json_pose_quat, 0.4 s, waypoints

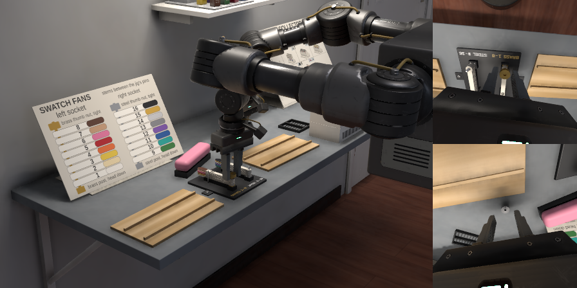R 694 -185 57, 20 -1 -98, 5 100 0, 40. L 548 50 56, 0 0 -100, 20 98 0, 29. Base. Camera -304 1290 743, 55 -75 -37, -81 -59 0
{"right": {"position": [0.694, -0.185, 0.057], "rotation": [0.102, 0.023, 0.995, -0.003], "gripper": 0.040}, "left": {"position": [0.548, 0.050, 0.056], "rotation": [0.001, -0.100, -0.995, -0.002], "gripper": 0.029}, "base": [0.000, 0.000, 0.000]}

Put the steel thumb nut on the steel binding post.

{"right": {"position": [0.695, -0.185, 0.050]}, "left": {"position": [0.549, 0.051, 0.056], "rotation": [-0.001, -0.152, -0.988, -0.003], "gripper": 0.018}}
